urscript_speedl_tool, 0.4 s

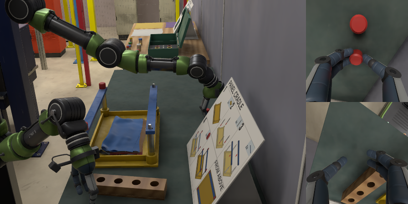R -204 606 774, 0 100 0, -54 0 84, 41, tips 0 -30 145, 12 29 147, -12 29 146. L 225 648 1309, 0 100 0, 98 0 21, 18, tips 0 18 145, 12 -16 146, -12 -18 147. Base. Camera 668, -2 40 92, 100 4 0

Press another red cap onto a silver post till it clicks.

speedl(in_tool([0.000, 0.000, 0.000, 0.00, 0.00, 0.00]), a=5) # right
rq_move(170) # right
set_thumb([0.000, 0.000, 0.000]) # right
set_index([0.000, 0.000, 0.000]) # right
set_middle([0.000, 0.000, 0.000]) # right
speedl(in_tool([0.000, 0.000, 0.000, 0.00, 0.00, 0.00]), a=5) # left
rq_move(251) # left
set_thumb([0.000, -0.008, -0.004]) # left
set_index([0.000, 0.011, -0.005]) # left
set_middle([0.000, 0.013, -0.007]) # left
set_base([0.000, 0.000, 0.000])
